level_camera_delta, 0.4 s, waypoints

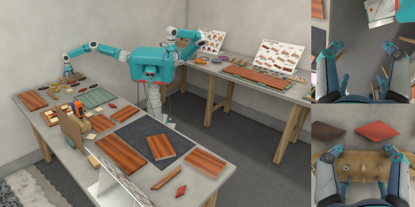R -876 937 2055, 1 100 0, -100 1 4, 112, tips 0 -63 123, 63 0 123, 0 62 123, -62 0 123. L 109 616 1650, -1 100 -1, -28 1 96, 112, tips 0 63 123, 62 0 123, 0 -63 123, -62 0 123. Base. Camera 967, -1 52 85, 100 2 0

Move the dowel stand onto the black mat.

R501502500500500500495t500505500i497500500m500497500r503500500 L500500500500500500501t500500500i501500500m500500500r499500500 B500500500
